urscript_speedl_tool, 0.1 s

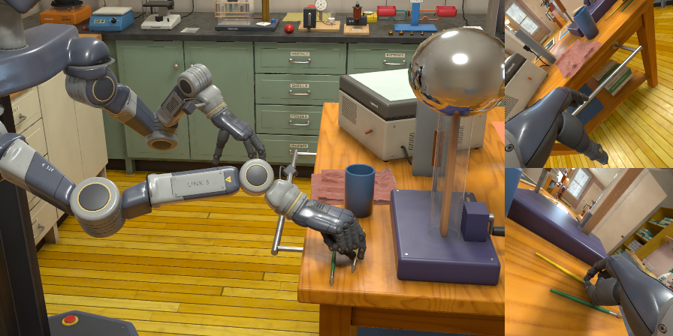R 172 676 1107, 35 93 -12, 88 -37 -30, 0, tips 18 55 118, 21 69 126, 5 32 88, -9 35 63, -20 33 61. L -53 667 1556, 0 100 0, -94 0 34, 96, tips 15 12 123, 21 -106 124, 4 -106 125, -13 -107 122, -28 -104 102. Camera 1463, -1 40 92, 100 2 0

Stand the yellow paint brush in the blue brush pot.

speedl(in_tool([-0.001, 0.011, -0.025, 0.00, 0.00, 0.00]), a=5) # right
rq_move(255) # right
set_thumb([0.000, 0.000, 0.000]) # right
set_index([0.000, 0.000, 0.000]) # right
set_middle([0.000, 0.000, 0.000]) # right
set_ring([0.000, 0.000, 0.000]) # right
set_little([0.000, 0.000, 0.000]) # right
speedl(in_tool([0.000, 0.000, 0.000, 0.00, 0.00, 0.00]), a=5) # left
rq_move(0) # left
set_thumb([0.000, 0.000, 0.000]) # left
set_index([0.000, 0.000, 0.000]) # left
set_middle([0.000, 0.000, 0.000]) # left
set_ring([0.000, 0.000, 0.000]) # left
set_little([0.000, 0.000, 0.000]) # left
